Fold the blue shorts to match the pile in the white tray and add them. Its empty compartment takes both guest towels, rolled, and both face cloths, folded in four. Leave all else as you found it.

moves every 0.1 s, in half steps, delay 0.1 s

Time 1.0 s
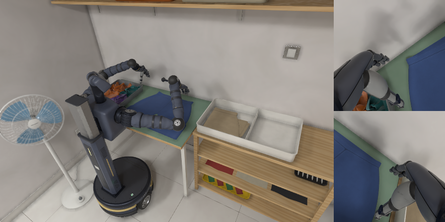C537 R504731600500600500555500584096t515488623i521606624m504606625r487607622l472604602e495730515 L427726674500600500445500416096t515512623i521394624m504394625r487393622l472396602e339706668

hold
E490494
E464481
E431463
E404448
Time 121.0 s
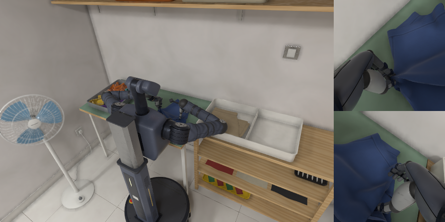C537 R505767587483598507538500592073t515503625i521591625m504591625r487591622l472591608e562731504 L458768618501600502444502417000t515464624i521450626m505452625r487453622l473451609e362716593

R517496489494504480500e500478514
R514496491493502485500
R510496494495502489500
hold
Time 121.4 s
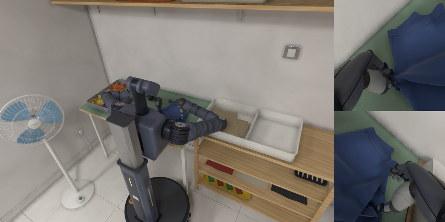C537 R509767585493600504540499592073t515503625i521591625m504591625r487591622l473593608e562728506 L458768618501600502444502417000t515464624i521450626m505452625r487453622l473451609e362716593

hold
hold
R499504503500498500500t500507500i500495500m500495500r500495500l500492501
R500508504499496498500t500509500
R500514504499496498500t500504500i500495500m500495500r500495500l500493501
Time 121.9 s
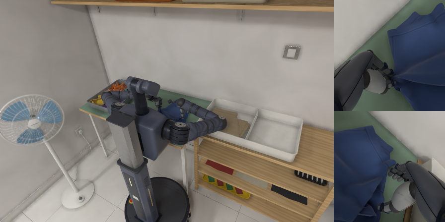C537 R509767585495600503540499592071t515504625i521590625m504590625r487590622l473590609e562728506 L458768618501600502444502417000t515464624i521450626m505452625r487453622l473451609e362716593

R499516506500496500500t500503500i500495500m500495500r500495500l500498500
R499516506500494500500t500502500i500498500m500499500r500495500
R500516504499494498500t501516499i500492500m500496500r500497500
R502518503499494498500t500502500i500498500m500499500
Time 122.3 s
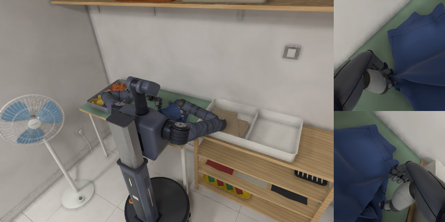C537 R509770586496600503537499593058t515510625i521583625m504584625r487583622l473584609e561729506 L458768618501600502444502417000t515464624i521450626m505452625r487453622l473451609e362716593

R499518503t501513498i500491499m500493499
R500516500502498499500t500493500i500502500m500499500
R500516500t500494500
R500516500
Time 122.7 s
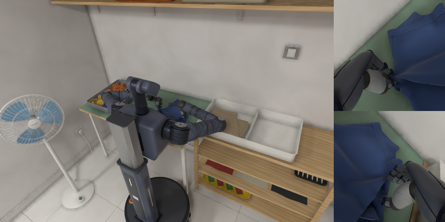C537 R509774587497600503534499594046t515518624i521578625m504580625r487582622l473584609e561731505 L458768618501600502444502417000t515464624i521450626m505452625r487453622l473451609e362716593

R500516500
R500514500
R500510500
hold
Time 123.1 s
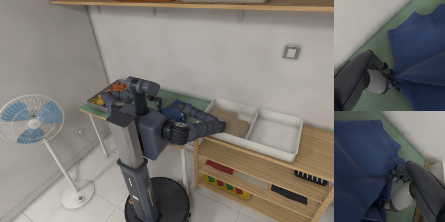C537 R509777587497600503534498594054t515512624i521581625m504581625r487582622l473584609e560732505 L458768618501600502444502417000t515464624i521450626m505452625r487453622l473451609e362716593

hold
R500500500
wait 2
R500502500
hold
R500504500
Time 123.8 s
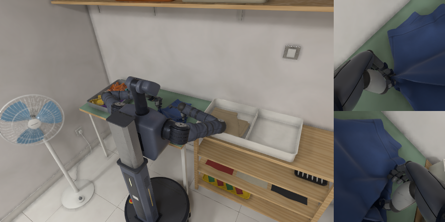C537 R509778587497600503534498594054t515512624i521581625m504581625r487582622l473584609e560733505 L458768618501600502444502417000t515464624i521450626m505452625r487453622l473451609e362716593

hold
R499504498
hold
R500504500
hold
R500506500
hold
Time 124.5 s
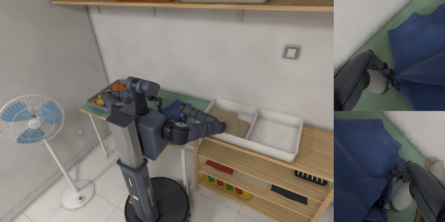C537 R509778587497600503534498594054t515512624i521581625m504581625r487582622l473584609e560733505 L458768617501600502444502417000t515464624i521450626m505452625r487453622l473451609e362716593

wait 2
Rt500509500i500492500m500491500r500492500l500491500
R499504498t500512500i500488500m500488500r500488500l500488500
Rt500512500i500488500m500488500r500488500l500488500
R500504500t500511500i500488500m500489500r500488500l500490500
Ri500494500m500494500r500494500l500495500
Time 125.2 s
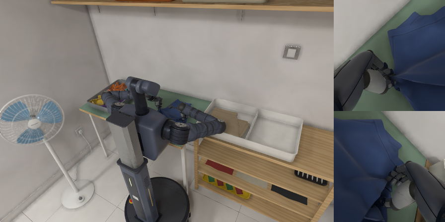C537 R509778587497600503534498594038t515519625i521573626m504570626r487571622l473572609e560733505 L458768617501600502444502417000t515464624i521450626m505452625r487453622l473451609e362716593

Rt500498500i500493500m500496500r500495500l500496500
R502504499t501508498i500493498m501497499r500494500l500494500
Rt502524493i499485496m501493498
Rt504538486i499479493m501490496
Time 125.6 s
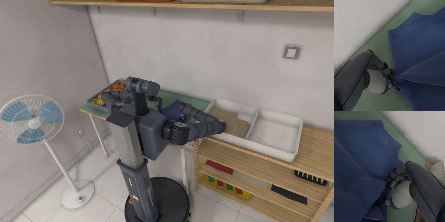C537 R509778587497600503534498594029t515522625i521567626m504564625r487563622l472565609e560733505 L458768618501600502444502417000t515464624i521450626m505452625r487453622l473451609e362716593

R500502500t503534485i499482493m500490496r500498500l500498500
Rt502519492i500489496r500497500l500497500
Rt501511496i500491497m500494499r500496500l500496500
Rt500505499i500493499m500496500
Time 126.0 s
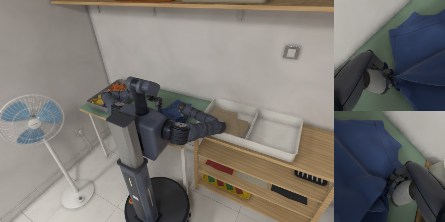C537 R509778587497600503534498594000t516543619i520558623m504558623r487559622l472560609e560733505 L458768618501600502444502417000t515464624i521450626m505452625r487453622l473451609e362716593

Rt500501500i500495499r500497500l500497500
Rt499499501i500496499r500497500l500497500
Rt499498502i500497500m500497500r500497500l500497500
Rt499496502i500499500m500498500
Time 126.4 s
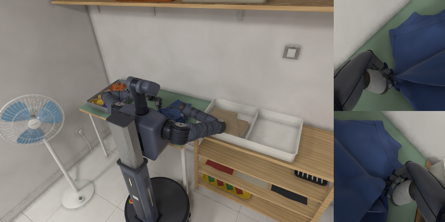C537 R509778587497600503534498594002t516540621i521557624m504556625r487553622l472555609e560733505 L458768618501600502444502417000t515464624i521450626m505452625r487453622l473451609e362716593

Rt499496502r500498500
Ri500499500r500498500l500498500
Rt499497501m500499500
Rt500497501
Rt500498501
Rt500503499i500497499m500498499
Rt501508498i500495499m500497499
Rt501509497i500494498m500496499r500499500
hold
Rt501509497l501499500
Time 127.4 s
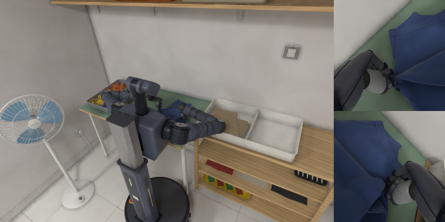C537 R509778587497600503534498594001t516538623i521555625m504554625r487550622l472553609e560733505 L458768618501600502444502417000t515464624i521450626m505452625r487453622l473451609e362716593

Ri499494498
Rr500499500
Rl500499500
hold
Rm501496498
Ri500494498
hold
R500500500m500496499
R500498500
R500496500
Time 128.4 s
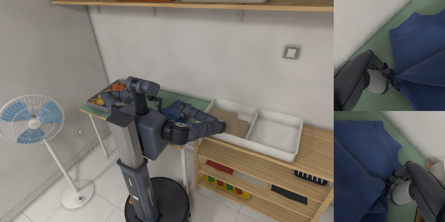C537 R509778587497600503534498594001t516538623i521555625m504553625r487549622l473551609e560733505 L458768618501600502444502417000t515464624i521450626m505452625r487453622l473451609e362716593

R499490498i500494498
R499484498
R500480500497500499500
R500478500r500499500
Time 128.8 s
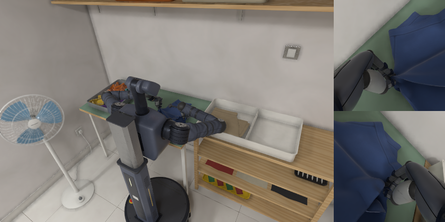C537 R509776587497600503534498594000t516538623i521554625m504553625r487549622l473551609e560732505 L458768618501600502444502417000t515464624i521450626m505452625r487453622l473451609e362716593

R500478500i499494498
R500478500
R500478500t500509497
R500480500l500499500
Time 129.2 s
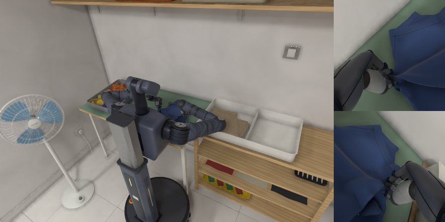C537 R509772587497600502534499594000t516538623i521554625m504552625r487548622l473551609e561730507 L458768618501600502444502417000t515464624i521450626m505452625r487453622l473451609e362716593

R500484500i500494498
R500488500m500497498
R500492500
Rt500510497
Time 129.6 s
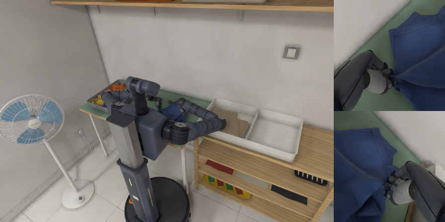C537 R509768587497600502534499594000t516538623i521554625m504552625r487548622l472550609e561728507 L458768618501600502444502417000t515464624i521450626m505452625r487453622l473451609e362716593

hold
Rm500496499
hold
R502502499i499494498 L500504500
R502506499r500499500l500499500 L500510500
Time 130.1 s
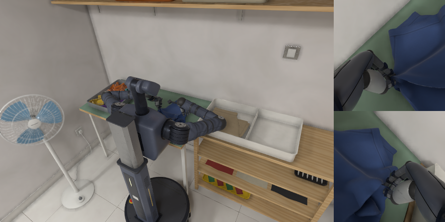C537 R509768587497600502534499594000t516539623i521554625m504552625r487548622l472550609e561728507 L458768618501600502444502417000t515464624i521450626m505452625r487453622l473451609e362716593

R502510499i499493498 L502516499
R502512499 L502520499500498500500
R502514499m501496498 L501522502
R502514499503500501500t501511496 L501522502
